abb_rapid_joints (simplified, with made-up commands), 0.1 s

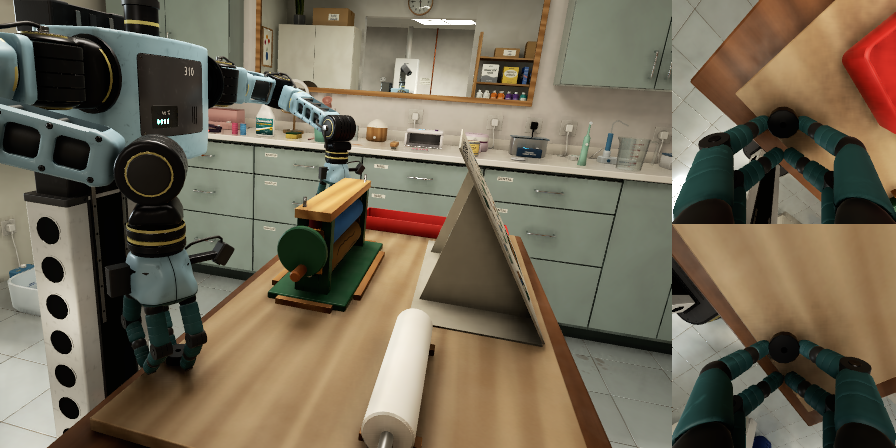R joints 88 91 -105 121 -99 75 -119, 360 -384 31, 0 0 -100, 87 -49 0, 26, tips 18 -21 131, 19 21 131, -19 8 127, -19 -8 127. L joints 85 89 -103 126 -101 76 -1, 349 350 32, 0 0 -100, 77 -64 0, 26, tips 19 20 132, 19 -22 132, -19 -7 127, -19 7 127. Torso joints 653. Base. Camera 666 -779 340, -25 93 -28, 96 28 6
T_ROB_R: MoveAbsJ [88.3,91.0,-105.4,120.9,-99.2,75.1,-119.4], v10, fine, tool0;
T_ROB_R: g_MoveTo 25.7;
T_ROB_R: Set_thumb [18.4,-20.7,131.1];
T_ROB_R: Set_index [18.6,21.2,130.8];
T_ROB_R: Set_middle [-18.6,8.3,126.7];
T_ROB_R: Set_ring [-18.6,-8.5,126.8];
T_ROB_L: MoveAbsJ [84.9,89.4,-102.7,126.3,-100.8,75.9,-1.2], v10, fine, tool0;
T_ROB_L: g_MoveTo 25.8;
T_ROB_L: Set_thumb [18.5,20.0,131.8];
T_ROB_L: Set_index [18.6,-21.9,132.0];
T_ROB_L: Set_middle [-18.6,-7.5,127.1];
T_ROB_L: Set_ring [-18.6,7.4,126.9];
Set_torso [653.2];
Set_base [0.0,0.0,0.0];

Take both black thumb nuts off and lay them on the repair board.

T_ROB_R: MoveAbsJ [88.3,91.1,-105.5,121.0,-99.3,75.0,-119.4], v10, fine, tool0;
T_ROB_R: g_MoveTo 31.3;
T_ROB_R: Set_thumb [18.4,-24.7,131.1];
T_ROB_R: Set_index [18.6,25.2,130.8];
T_ROB_R: Set_middle [-18.6,13.3,127.7];
T_ROB_R: Set_ring [-18.6,-13.5,127.8];
T_ROB_L: MoveAbsJ [84.8,89.3,-102.8,126.3,-101.0,75.7,-1.1], v10, fine, tool0;
T_ROB_L: g_MoveTo 31.3;
T_ROB_L: Set_thumb [18.5,24.0,131.8];
T_ROB_L: Set_index [18.6,-25.9,132.0];
T_ROB_L: Set_middle [-18.6,-12.5,128.1];
T_ROB_L: Set_ring [-18.6,12.4,127.9];
